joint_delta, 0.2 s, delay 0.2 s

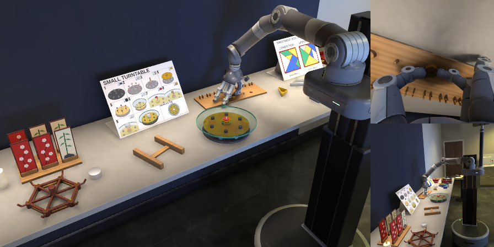R joints 98 82 17 54 -35 55 -112, 65 -697 19, 4 1 -100, 96 27 4, 23, tips 0 -26 157, 30 111 168, 0 20 159, -30 117 163. Torso joints 950. Base. Camera 1101 822 972, -37 -77 -53, -89 45 -4

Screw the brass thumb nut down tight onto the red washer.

R510381512625501503484485t500519491i500498501m500472484r500487509 B500500500
